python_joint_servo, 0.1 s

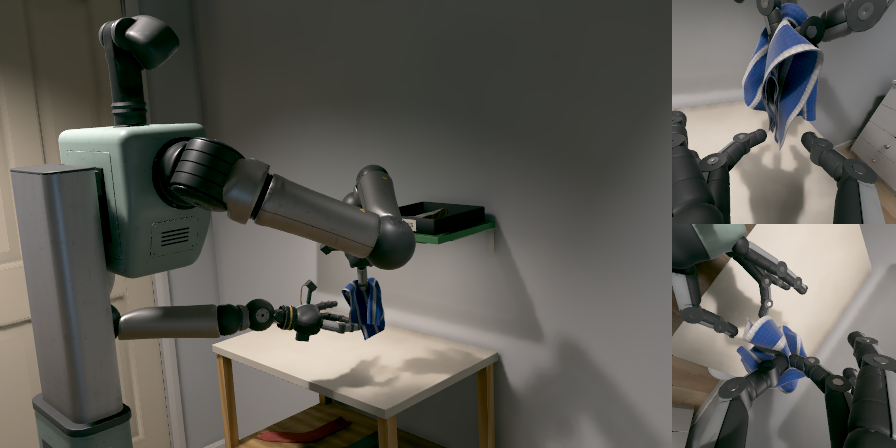R joints 57 33 -54 102 -82 -30 94, 584 -74 245, 33 33 -88, 61 65 47, 0, tips 0 -5 145, 23 78 145, 0 12 147, -23 77 145. L joints -15 -8 -24 100 2 -13 77, 546 -58 148, 89 -39 -25, -40 -92 0, 39, tips 0 29 145, 23 -102 129, 0 -28 146, -23 -101 131. Torso joints 847. Base. Camera -576 -1282 701, 66 73 -18, 74 -67 -6
right.servo_j([0.995, 0.569, -0.943, 1.775, -1.424, -0.526, 1.646])
right.gripper.move(0.000)
right.move_thumb(0.000, -0.005, 0.145)
right.move_index(0.023, 0.078, 0.145)
right.move_middle(0.000, 0.012, 0.147)
right.move_ring(-0.023, 0.077, 0.145)
left.servo_j([-0.267, -0.138, -0.428, 1.744, 0.032, -0.233, 1.336])
left.gripper.move(0.039)
left.move_thumb(0.000, 0.029, 0.145)
left.move_index(0.023, -0.102, 0.129)
left.move_middle(0.000, -0.028, 0.146)
left.move_ring(-0.023, -0.101, 0.131)
torso.move(0.847)
base.move(0.000, 0.000, 0.000)

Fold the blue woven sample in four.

right.move_thumb(0.000, 0.015, 0.133)
right.move_middle(0.000, -0.021, 0.128)
left.servo_j([-0.231, -0.117, -0.459, 1.718, 0.067, -0.233, 1.364])
left.move_index(0.023, -0.102, 0.130)
left.move_middle(0.000, -0.027, 0.146)
left.move_ring(-0.023, -0.104, 0.128)
